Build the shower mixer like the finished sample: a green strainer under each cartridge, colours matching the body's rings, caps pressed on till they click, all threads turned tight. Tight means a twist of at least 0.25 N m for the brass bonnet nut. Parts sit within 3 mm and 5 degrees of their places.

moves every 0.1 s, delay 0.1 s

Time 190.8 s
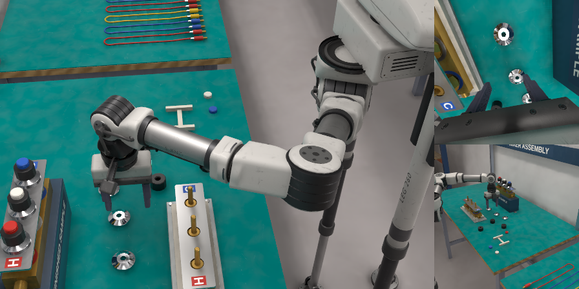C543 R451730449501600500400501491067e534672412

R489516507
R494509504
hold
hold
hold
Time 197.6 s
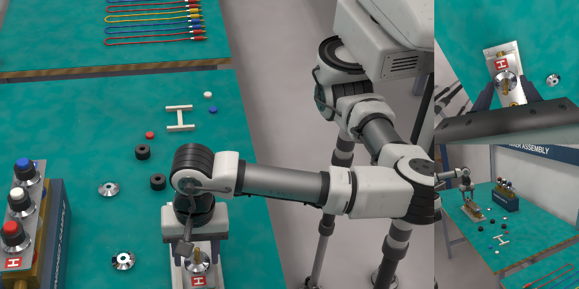C543 R488720408500600500400500493055e578674407

R482467508500500500511
R471474513
R462487517
R456502519
R454516520
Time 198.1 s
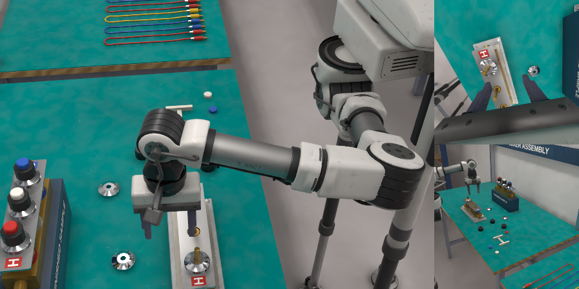C543 R474708414500600501400500493066e565666408

R457527519500501500500
R463535516
R468541514
R476543510
R485541507
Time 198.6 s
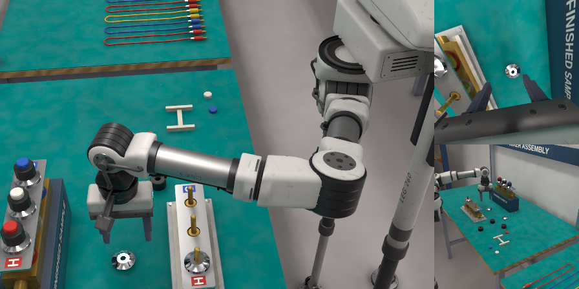C543 R454724423501600501400501494066e544672409

R492532503
R496522501
R499512500
R500505500
hold
